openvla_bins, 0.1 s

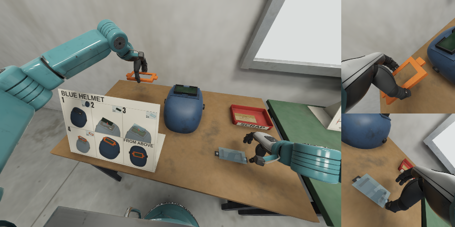R 327 152 469, 1 65 76, 22 -75 63, 66, tips 15 6 124, 24 87 125, 6 87 125. L -144 -191 571, 0 65 76, -21 74 -64, 67, tips 15 -4 124, 20 -86 125, 4 -86 126. Base. Camera 534, 0 -67 -75

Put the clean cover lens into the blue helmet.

128 128 128 128 128 128 178 128 128 128 128 128 128 128 128 128 128 128 128 128 128 128 136 128 128 128 128 128 128 128 128 128 128 128 128
